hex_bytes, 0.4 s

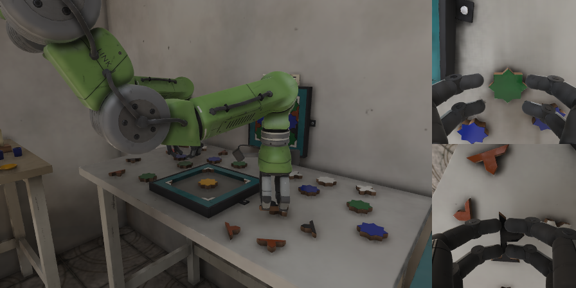R 125 303 591, 0 100 -1, 8 1 100, 3, tips 18 -10 129, 18 9 130, -18 9 130, -18 -10 130. L -123 322 1034, 0 100 -1, -84 0 54, 47, tips 18 32 131, 18 -31 130, -18 -31 130, -18 31 130. Base. Camera 362, 0 25 97, 100 1 0

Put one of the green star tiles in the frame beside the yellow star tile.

AD1B868008048002B4FFF8008008008008008008008008008008008007CB85589D8107F67E3A12800800800800800800800800800800800800800800800
